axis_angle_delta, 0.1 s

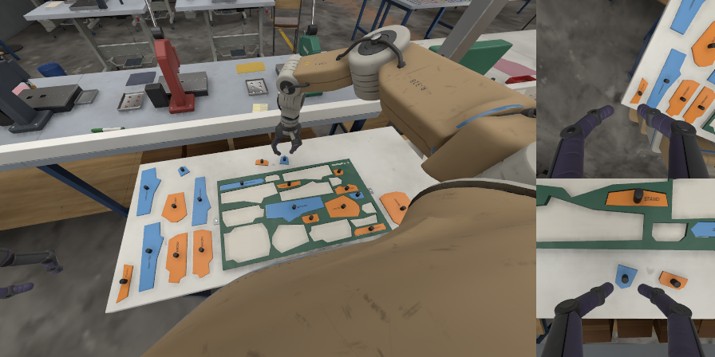R 484 -326 59, 0 1 -100, 30 95 1, 34, tips 0 -26 146, 0 25 146. L 330 364 183, 0 0 -100, 19 -98 0, 33, tips 0 25 146, 0 -25 147. Base. Head -28 56. Camera 81 -33 601, 49 -26 -83, -47 -88 0

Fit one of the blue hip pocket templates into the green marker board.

right position: 0.1 -0.1 -1.2; rotation: -0.76 -0.64 -0.06 0.3; gripper: 3.5; thumb: 0.0 -0.1 0.0; index: 0.0 0.1 0.0
left position: 0.0 0.0 0.0; rotation: -0.91 0.40 -0.08 0.1; thumb: 0.0 0.0 0.0; index: 0.0 0.0 0.0
base: 0.0 0.0 0.0
